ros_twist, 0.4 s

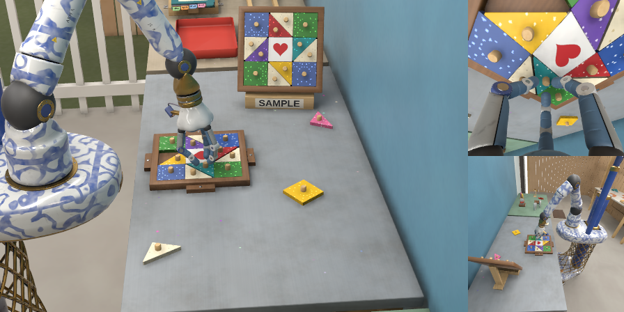R 426 142 46, 17 -11 -98, 96 25 14, 24, tips 0 -22 146, 16 10 146, -16 9 146. Base. Camera 432 -1361 991, 4 85 -53, 100 -6 -2

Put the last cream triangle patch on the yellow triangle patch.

twist: {linear: {x: -0.046, y: -0.122, z: 0.034}, angular: {x: 0.03, y: 0.08, z: 0.14}}
gripper: {position: 0.022}
thumb: {thumb_x: 0.000, thumb_y: 0.008, thumb_z: -0.001}
index: {index_x: 0.000, index_y: 0.000, index_z: 0.000}
middle: {middle_x: 0.000, middle_y: 0.000, middle_z: 0.000}
cmd_vel: {linear: {x: 0.000, y: 0.000}, angular: {z: 0.000}}
